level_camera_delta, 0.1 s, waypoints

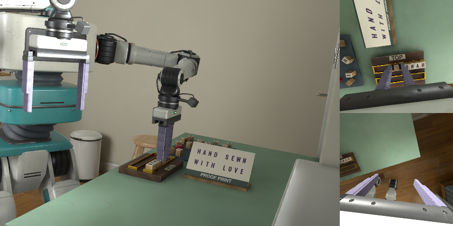R -262 191 1004, 0 100 0, -73 0 -68, 128. L 19 374 1280, 0 100 0, -37 0 -93, 32. Base. Camera 418, 2 17 98, 99 -11 0

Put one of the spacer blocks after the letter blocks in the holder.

R500500500 L500496500499502500501 B500500500
